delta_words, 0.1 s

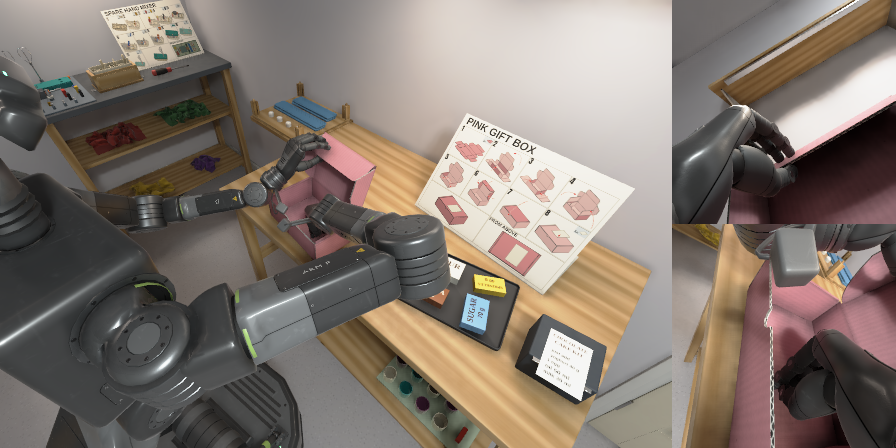R -62 694 634, -1 100 8, -28 -8 96, 0, tips 12 47 119, 23 47 124, 1 53 124, -13 51 122, -27 53 110. L -33 514 781, 85 13 52, -11 99 -6, 9, tips 14 -36 125, 21 -58 125, 3 -61 127, -13 -59 122, -28 -60 109. Base. Camera 1530, 0 72 70, 100 0 0

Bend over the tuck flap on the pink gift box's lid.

R down 16 near 7 tipnear 2t501496501i501504501m500501503r500500500l500501500 L left 1 down 13 away 2 tipnear 2 ccw 1 tipleft 1 close 9t501496499i499509497m502518491r501505498l500500500 B500500500
